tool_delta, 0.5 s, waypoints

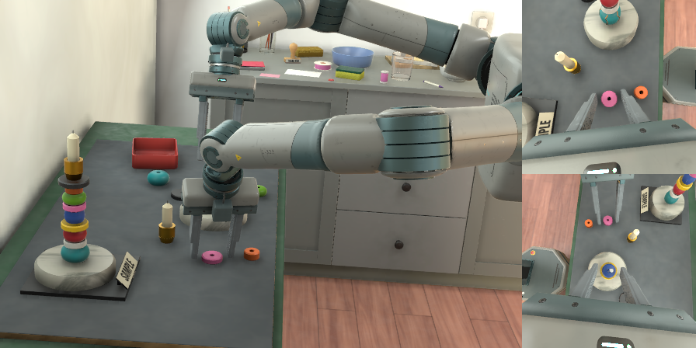R -55 597 1656, -3 92 -38, -100 0 9, 53. L -48 709 1457, -8 92 38, 98 0 19, 57. Camera 743, 2 36 93, 100 -6 0

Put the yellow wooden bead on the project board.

R497500518500500500500 L500500500500500500500
